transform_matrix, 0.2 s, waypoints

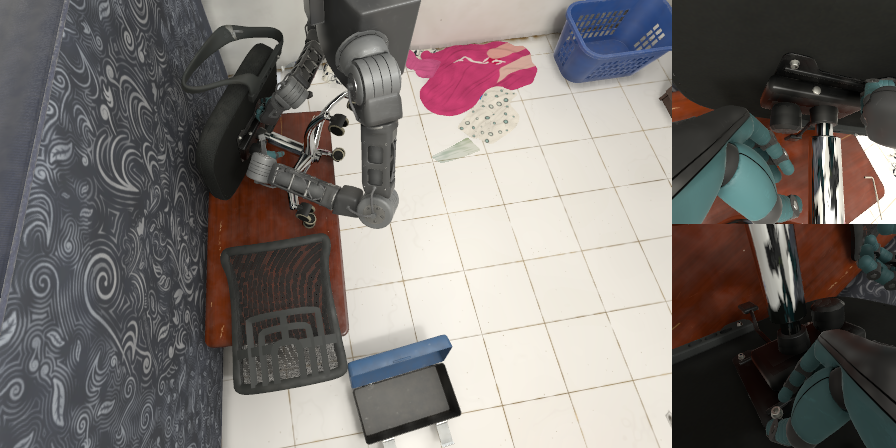R 285 -93 688, 28 -85 -45, 50 53 -69, 10, tips 15 29 124, 15 65 126, 7 43 74, -10 40 66. L 289 95 667, -68 -38 -62, -73 42 55, 22, tips 15 -29 124, 21 -66 126, 4 -66 125, -12 -66 122. Base. Camera 322 794 1839, -12 -32 -94, -95 32 1
right matrix: -0.818 0.501 0.281 0.285 0.031 0.526 -0.850 -0.093 -0.574 -0.687 -0.446 0.688; gripper: 0.010; thumb: 0.015 0.029 0.124; index: 0.015 0.065 0.126; middle: 0.007 0.043 0.074; ring: -0.010 0.040 0.066
left matrix: -0.055 -0.727 -0.685 0.289 -0.826 0.418 -0.377 0.095 0.560 0.545 -0.623 0.667; gripper: 0.022; thumb: 0.015 -0.029 0.124; index: 0.021 -0.066 0.126; middle: 0.004 -0.066 0.125; ring: -0.012 -0.066 0.122
base: 0.000 0.000 0.000

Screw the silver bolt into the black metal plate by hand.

right matrix: -0.819 0.501 0.280 0.284 0.030 0.525 -0.851 -0.095 -0.573 -0.688 -0.444 0.688; index: 0.015 0.064 0.126; middle: 0.006 0.044 0.073; ring: -0.010 0.040 0.065
left matrix: -0.054 -0.726 -0.686 0.288 -0.826 0.418 -0.378 0.093 0.561 0.546 -0.622 0.667; thumb: 0.015 -0.028 0.124; middle: 0.004 -0.066 0.124
